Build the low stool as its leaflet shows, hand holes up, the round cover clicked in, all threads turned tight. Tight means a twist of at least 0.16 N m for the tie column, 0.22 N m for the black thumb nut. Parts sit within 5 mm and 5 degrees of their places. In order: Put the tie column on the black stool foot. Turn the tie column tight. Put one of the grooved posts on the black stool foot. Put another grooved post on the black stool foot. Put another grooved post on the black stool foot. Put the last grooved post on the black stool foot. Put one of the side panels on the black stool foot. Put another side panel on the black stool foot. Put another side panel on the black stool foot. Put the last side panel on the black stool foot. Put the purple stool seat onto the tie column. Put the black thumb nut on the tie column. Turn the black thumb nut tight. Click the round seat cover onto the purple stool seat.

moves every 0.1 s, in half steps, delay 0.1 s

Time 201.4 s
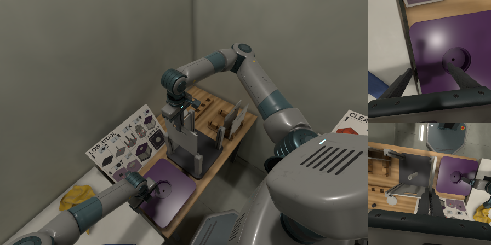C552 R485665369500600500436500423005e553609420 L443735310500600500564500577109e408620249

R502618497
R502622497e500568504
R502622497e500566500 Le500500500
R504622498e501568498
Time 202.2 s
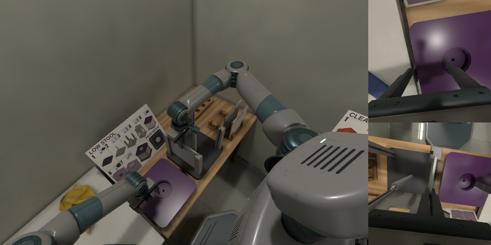C552 R485705369500600500437500423005e553633421 L443735310500600500564500577109e408620249

hold
hold
hold
hold
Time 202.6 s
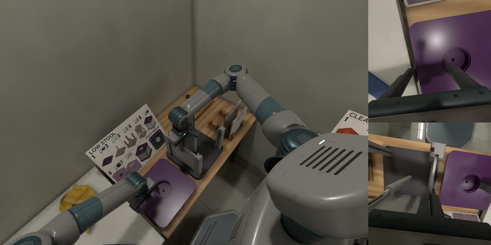C552 R485709369500600500437500423005e553634421 L443735310500600500564500577109e408620249

R502502497500500500521
hold
hold
hold
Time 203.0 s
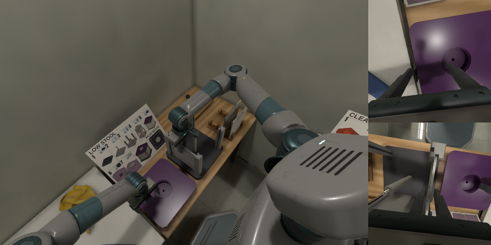C552 R485710369500600500437500423026e553634421 L443735310500600500564500577109e408620249

R501486498
R501464498
R505434503500496500500
R514406511500492500500
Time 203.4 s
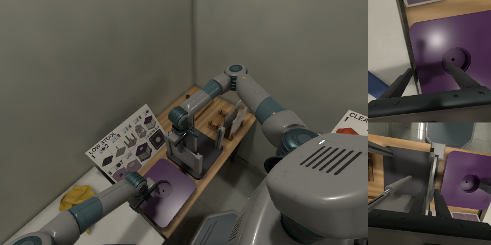C552 R485708369500600500437500423026e553633421 L443735310500600500564500577109e408620249

R539408531500478500500
R570436558500460500500
R599468580501446498500e633480521
R614488594501438498500e655488516
